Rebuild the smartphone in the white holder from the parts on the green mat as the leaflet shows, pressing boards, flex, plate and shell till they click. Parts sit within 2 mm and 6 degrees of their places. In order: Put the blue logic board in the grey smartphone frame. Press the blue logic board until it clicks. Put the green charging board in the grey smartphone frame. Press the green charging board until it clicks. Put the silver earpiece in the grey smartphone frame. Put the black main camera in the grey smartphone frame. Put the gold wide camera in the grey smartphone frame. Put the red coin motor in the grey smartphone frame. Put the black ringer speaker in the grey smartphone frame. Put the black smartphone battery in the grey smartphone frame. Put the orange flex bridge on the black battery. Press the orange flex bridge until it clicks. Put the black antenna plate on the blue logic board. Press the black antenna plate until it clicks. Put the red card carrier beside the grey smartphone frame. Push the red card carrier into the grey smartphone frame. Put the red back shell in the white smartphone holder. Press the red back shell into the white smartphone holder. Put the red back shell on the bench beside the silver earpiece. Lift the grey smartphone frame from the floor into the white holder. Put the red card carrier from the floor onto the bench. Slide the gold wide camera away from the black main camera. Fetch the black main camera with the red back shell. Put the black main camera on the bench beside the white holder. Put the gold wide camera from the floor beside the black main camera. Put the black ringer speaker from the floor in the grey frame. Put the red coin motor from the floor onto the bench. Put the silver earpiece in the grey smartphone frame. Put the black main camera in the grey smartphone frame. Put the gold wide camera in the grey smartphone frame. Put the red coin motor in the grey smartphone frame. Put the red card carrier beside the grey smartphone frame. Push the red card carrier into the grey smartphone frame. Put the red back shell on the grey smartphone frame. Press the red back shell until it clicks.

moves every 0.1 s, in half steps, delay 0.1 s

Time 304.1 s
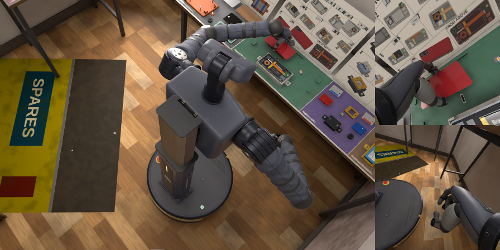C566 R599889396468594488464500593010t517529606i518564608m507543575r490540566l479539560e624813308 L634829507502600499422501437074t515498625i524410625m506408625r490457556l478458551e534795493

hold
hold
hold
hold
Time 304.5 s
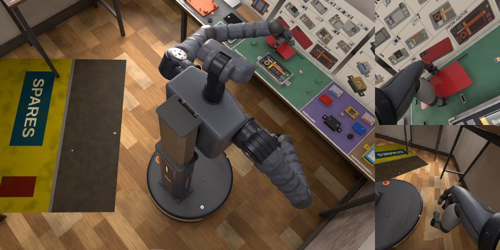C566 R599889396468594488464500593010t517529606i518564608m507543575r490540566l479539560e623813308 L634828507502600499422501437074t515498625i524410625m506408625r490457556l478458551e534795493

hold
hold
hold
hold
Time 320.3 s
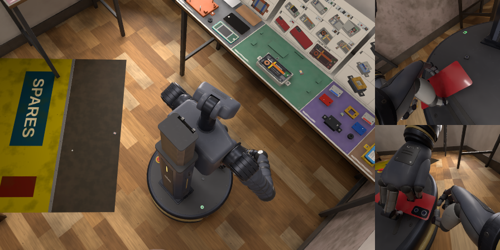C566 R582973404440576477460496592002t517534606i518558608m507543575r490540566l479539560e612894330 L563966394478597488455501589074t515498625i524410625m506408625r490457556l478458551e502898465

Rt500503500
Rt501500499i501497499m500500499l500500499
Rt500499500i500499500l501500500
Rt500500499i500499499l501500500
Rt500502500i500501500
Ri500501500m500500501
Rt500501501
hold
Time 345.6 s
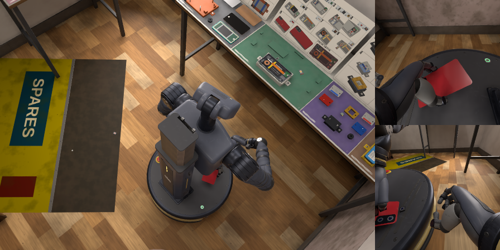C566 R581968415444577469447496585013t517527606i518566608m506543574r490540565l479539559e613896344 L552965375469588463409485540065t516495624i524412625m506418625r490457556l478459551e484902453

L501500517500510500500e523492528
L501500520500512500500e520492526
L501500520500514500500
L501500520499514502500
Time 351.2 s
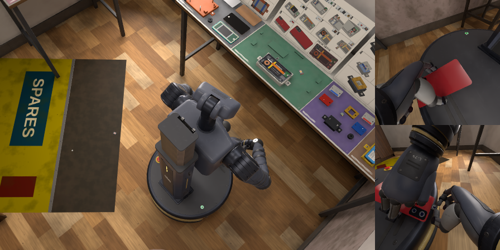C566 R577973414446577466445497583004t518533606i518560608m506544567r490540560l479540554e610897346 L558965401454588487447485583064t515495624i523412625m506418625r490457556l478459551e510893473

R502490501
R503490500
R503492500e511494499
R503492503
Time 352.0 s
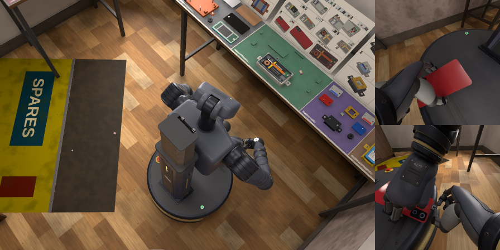C566 R577970414446577466444498583004t518533606i518560609m506544566r490541560l479540554e612896345 L558966401454588487447485583064t515495624i523412625m506418625r490457556l478459551e510893473

R518490492500504497500 L492480509
R534478482501508496500 L483464520
R544472477502510494500 L477454533500498500500
R548468476502512491500 L474450544501492498500
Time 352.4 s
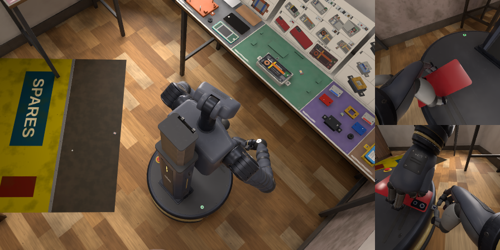C566 R582967412446578469448498585004t518533606i518560609m506544566r490541560l479540554e614895341 L556960403454588487447485583064t515495624i523412625m506418625r490457556l478459551e508891476

R551464473502514491500 L475446558505482497500
R555456468502518491500 L476446572509474492500
R556442464502520491500 L478446585511470491500e420442555
R557430460501524490500 L477448586511468491500
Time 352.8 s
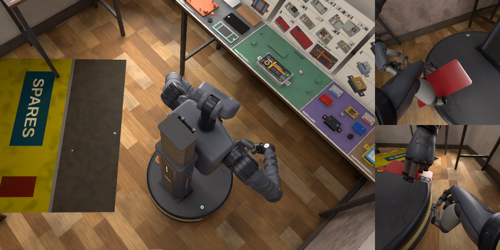C566 R594959406448582476458500591004t518533606i518560609m506544566r490541560l479540554e619889328 L551949417460590485434484573064t515495624i523412625m506418625r490457556l478459551e495883486

R555424458502526491500 L479448588511466491500
R555422455502526491500 L477450586512464492500
R555420455502526491500 L479450588512466492500
R557420457502526491500 L477448586511466491500
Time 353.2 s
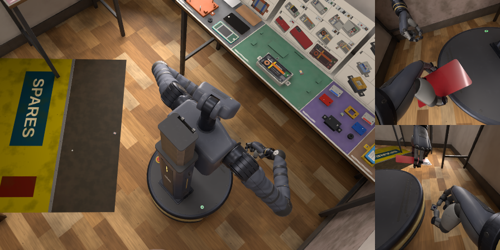C566 R606942397452587487476501597004t518533606i518560609m506544566r490541560l479540554e624877310 L547938436471594484416483552064t515495624i523412625m506418625r490457556l478459551e477869495

R555420458502526491500 L478446585511466491500t502490500i500507500
R553420461501526490500 L481442582511466491500
R549414469502526491500 L488434577508468494500
R545408476501524493500t499501499i501496497r500501499l500501499 L494426570507470495500
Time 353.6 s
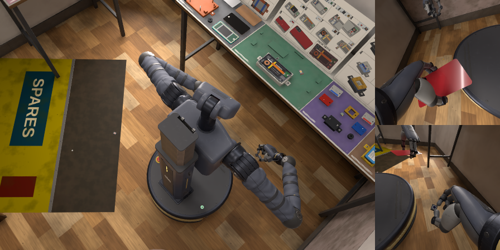C566 R618925389457590497495501600004t518533606i518560609m506544566r490541560l479540554e627859294 L543926454482597485405486528064t515495624i524413625m506418625r490457556l478459551e461852497

R540406485500524494500 L501418562504474495500
R538404491500524494500 L504414556503474497500
R535402491498522496500 L506414556503474497500
R534402492498522496500 L506414556503476497500
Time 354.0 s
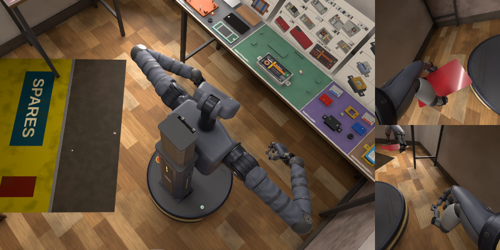C566 R627904386462592505514500599004t517532607i518559608m506544566r490542559l478541553e629838286 L544908468488598485401489508064t515495624i524413625m506418625r490457556l478459551e452837496

R532406494500522494500 L505412555501476496500
R532414494500520494500 L505414555501474496500
R524434494500516497500e482442490 L506420551503476497500
R515456498500510500500e488468495 L506428545501480498500
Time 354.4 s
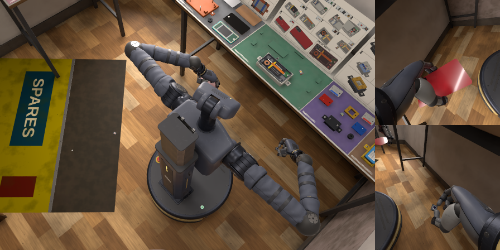C566 R634885385467594510529500596004t517532607i518559608m506544566r490542559l478541553e627816284 L545889479494599485401492489064t515495624i524413625m506418625r490457556l478459551e446826493

R508478499500504500500e494486498 L504444535501484498500
Re498496499 L503464524501488498500
L501484511
hold
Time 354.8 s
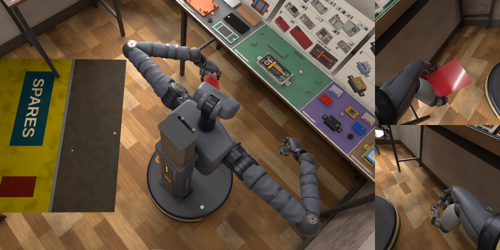C566 R635881385467594511532500595004t517532607i518559608m506544566r490542559l478541553e626812283 L546879486497599485403493478064t515495624i524413625m506418625r490457556l478459551e444822492

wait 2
R500498500 L500498500
R500492500e498490499 L500492500e500492500
R500482500e498480499 L500482500t500490500i500506501e500482500
R498474499e498472499 L498474499e500474500
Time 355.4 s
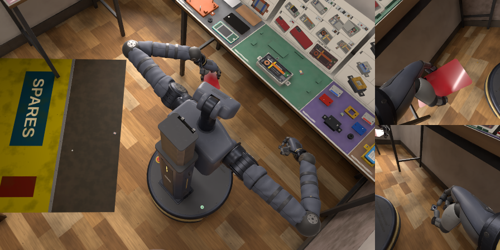C566 R635880385467594511532500595004t517532607i518559608m506544566r490542559l478541553e626811283 L546878486496599485403493478064t515495624i524413625m506418625r490457556l478459551e444821492

R498464499e498468499 L500464500e500470500
R500456500e498462499 L500456500e500466500
R500458500e498460499 L500456500e500464500
R500462500e500462500 L501462498e500464500
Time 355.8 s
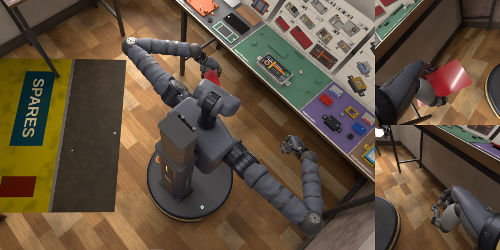C566 R635873385467594511532500595004t517532607i518559608m506544566r490542559l478541553e625804283 L546870486496599485403493478065t515495624i524412625m506418625r490457556l478459551e444815492

R500464500e500464500 L500464500e500462500
R500462500e500464500 L500462500e500462500
R500464500e500464500 L500464500e500462500
R500462500e500462500 L500462500e500464500
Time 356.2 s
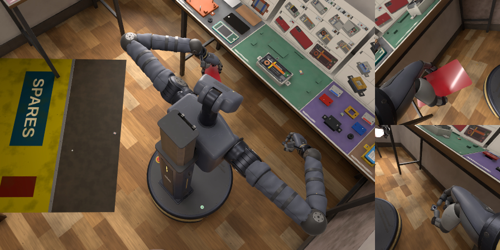C566 R635865384467594511532500595004t517532607i518559608m506544566r490542559l478541553e625796282 L546862486496599485403493478065t515495624i525412625m506418625r490457556l478459551e444807492

R500466500e500464500 L500466500e500464500
R500466500e500466500 L500466500e500464500
R500464500e500466500 L500464500e500466500
R500466500e500466500 L500464500e500466500
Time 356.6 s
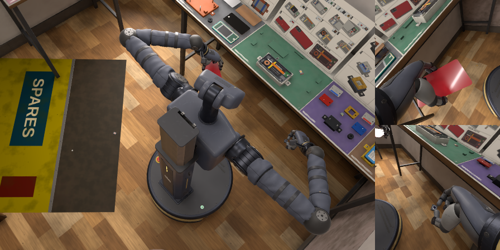C566 R635857385467594511532500595004t517532607i518559608m506544566r490542559l478541553e625788283 L546854486496599485403493478065t515495624i525412625m506418625r490457556l478459551e444799492

R500464500e500464500 L500464500t502490500i499508500e500466500
R500466500e500466500 L500468500e500466500
R500466500e500466500 L500466500e500466500
R500468500e500468500 L500466500e500466500
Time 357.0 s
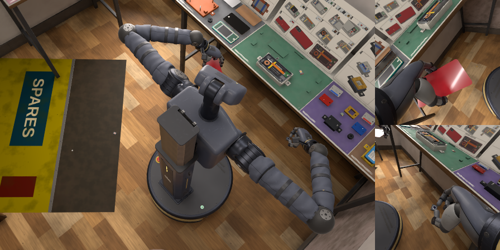C566 R635849385467594511532500595004t517532607i518559608m506544566r490542559l478541553e625781283 L546847486496599485403493478064t515495624i524412625m506418625r490457556l478459551e444792492

R500468500e500468500 L500468500e500466500
R500470500e500468500 L500470500e499466502
R500466500e500468500 L500466500e498468499
R500468500e500468500 L500466500e498470499
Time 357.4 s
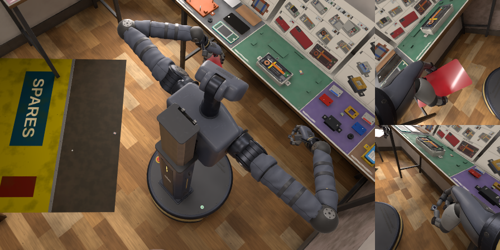C566 R635842385467594511532500595004t517532607i518559608m506544566r490542559l478541553e625774283 L546840486496599485403493478064t515495624i524413625m506418625r490457556l478459551e444785492

R500470500e500470500 L500470500e500470500
R500472500e500470500 L500472500e499470502
R500472500e500472500 L500472500e499470502
R500470500e500470500 L500470500e499470502
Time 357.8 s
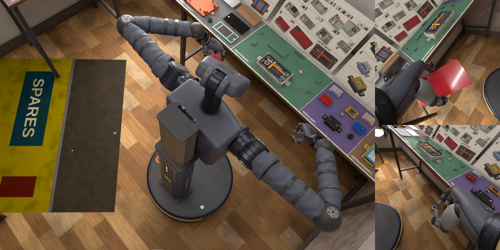C566 R635836385467594511532500595004t517532607i518559608m506544566r490542559l478541553e625767283 L546833486496599485403493478064t515495624i524413625m506418625r490457556l478459551e444778492

R500468500e500468500 L498468499e500470500
R500468500e500468500 L500468500e500470500
R500468500e500470500 L500470500e500470500
R500470500e501470498 L500472500e500470500
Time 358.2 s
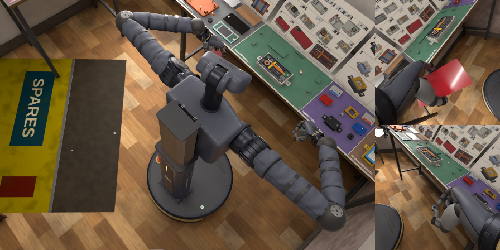C566 R635829385467594511532500595004t517532607i518559608m506544566r490542559l478541553e625761283 L546826486496599485403493478064t515495624i524413625m506418625r490457556l478459551e444772492

R500468500e500466500 L500466500e500466500
R500466500e500466500 L500464500e500464500
R500466500e498466499 L498466499e499464502
R500466500t499503498i500497499e498468499 L500466500e499466502
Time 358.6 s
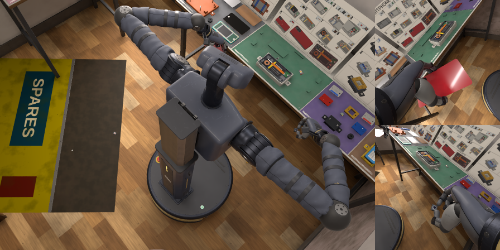C566 R635822385467594511532500595004t517532607i518559608m506544566r490542559l478541553e625754283 L546820486496599485403493478064t515495624i524413625m506418625r490457556l478459551e444764492

R500472500e500470500 L500472500e500470503
R500482500e503476500 L500482500e500474500
R500492500e503486500 L500492500e500484500
Re501496498
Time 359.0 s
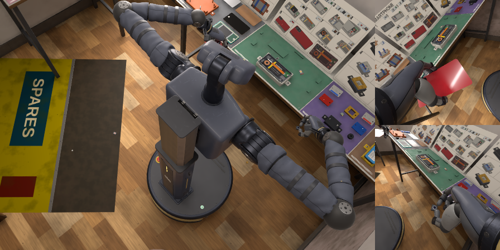C566 R635816385467594511532500595004t517533606i518560608m506544566r490542559l478541553e625747283 L546814486496599485403493478064t515495624i524413625m506418625r490457556l478459551e444758492

hold
hold
hold
R501500520500502500500
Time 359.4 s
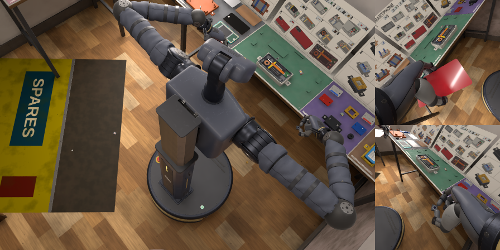C566 R635816385467594511532500595004t517533606i518560608m506544566r490542559l478541553e626747283 L546814486496599485403493478064t515495624i524413625m506418625r490457556l478459551e444757492

R504502544500506503500
R507504568502508504500
R512506583502510504500
R513506594502512504500
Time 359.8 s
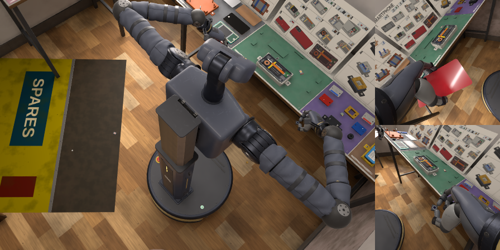C566 R636817393466593512535500594004t517533606i518560608m506544566r490542559l478541553e630765286 L546814486496599485403493478064t515495624i524413625m506418625r490457556l478459551e444757492

R512506601502512504500
R511504606503512503500
R509506604505512504500
R512510596503510505500
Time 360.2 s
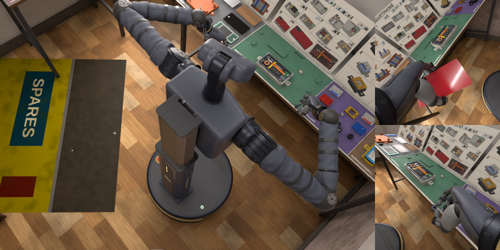C566 R639818414464592517543500590004t517533606i518560608m506544566r490542559l478541553e636794306 L546814486496599485403493478064t515495624i524413625m506418625r490457556l478459551e444757492

R514516587502508504500
R514526571502508501500t501502499i501496498
R516538554503506500500
R518544534
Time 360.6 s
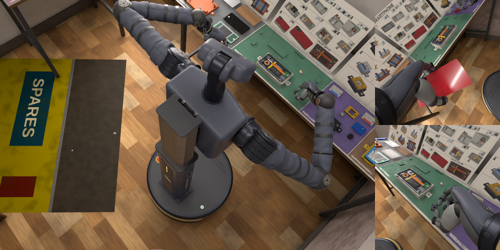C566 R641822433462590520548501587004t517533606i518560608m506544566r490542559l478541553e639803326 L546814486496599485403493478064t515495624i524413625m506418625r490457556l478459551e444757492

R520546520
R518544513
R514540512
R509524508
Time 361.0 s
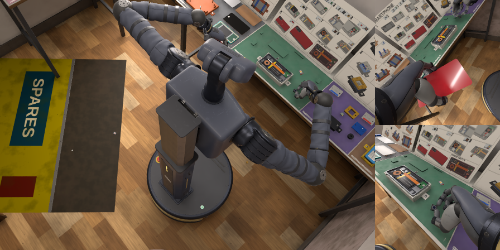C566 R645831439462590521549500587004t517533606i518560608m506544566r490542559l478541553e637807331 L546814486496599485403493478064t515495624i524413625m506418625r490457556l478459551e444757492

hold
hold
hold
hold
